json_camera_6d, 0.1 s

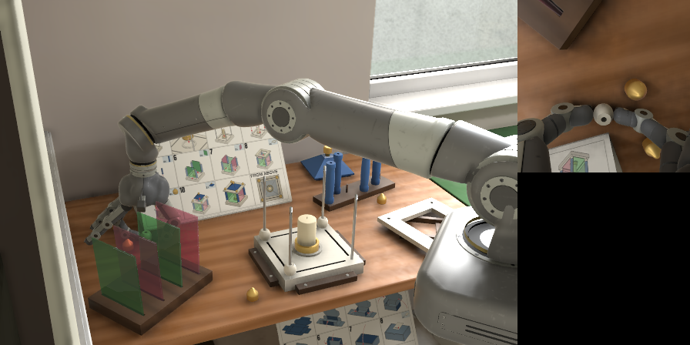R -266 156 1473, -5 90 44, -100 -2 -6, 25, tips 0 -26 158, 30 125 157, 0 23 160, -30 124 157. Base. Camera 793, -1 -90 -44
{"arm": {"position": [-0.266, 0.156, 1.473], "rotation": [0.041, 0.439, -0.898, -0.998, -0.024, -0.058], "gripper": 0.025, "thumb": [0.000, -0.026, 0.158], "index": [0.030, 0.125, 0.157], "middle": [0.000, 0.023, 0.160], "ring": [-0.030, 0.124, 0.157]}, "base": [0.000, 0.000, 0.000]}

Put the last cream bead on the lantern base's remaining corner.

{"arm": {"position": [-0.266, 0.158, 1.474], "rotation": [0.042, 0.440, -0.897, -0.998, -0.024, -0.059], "gripper": 0.019, "thumb": [0.000, -0.024, 0.158], "index": [0.030, 0.124, 0.157], "middle": [0.000, 0.018, 0.160], "ring": [-0.030, 0.125, 0.157]}, "base": [0.000, 0.000, 0.000]}
